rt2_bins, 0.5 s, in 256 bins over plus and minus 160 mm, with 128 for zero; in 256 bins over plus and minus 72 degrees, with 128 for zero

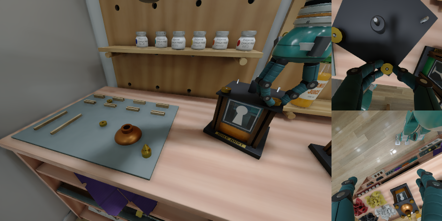R 270 -326 386, 0 0 -100, 0 100 0, 126, tips 0 -75 146, 12 74 147, -12 74 147. L 555 63 182, 1 0 -100, 57 -82 1, 16, tips 0 20 145, 12 -14 147, -12 -13 146. Base. Head 45 32. Camera 172 64 317, 60 60 -53, 71 -71 0

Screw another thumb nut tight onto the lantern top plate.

0 128 128 128 128 128 128 0 128 128 128 128 128 128 128 128 128 127 128 128 129 128 23 252 128 128 128 128 128 128 128 128 128 128 128 128 128 128
